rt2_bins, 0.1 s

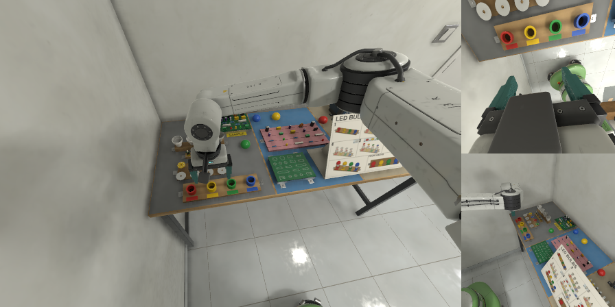R 778 43 231, 0 0 -100, -41 -91 0, 94. Base. Camera 506 153 690, 53 -35 -77, -55 -83 0

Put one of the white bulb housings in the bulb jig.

0 128 128 128 128 128 128 0 141 116 128
